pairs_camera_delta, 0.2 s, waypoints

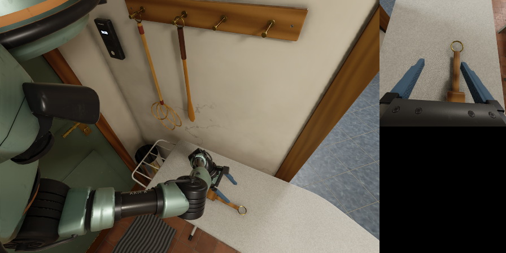R 185 293 834, 63 69 36, -48 71 -52, 80. Camera 1788, -9 -63 -77

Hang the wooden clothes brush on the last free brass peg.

position x=+0 y=+0 z=+1
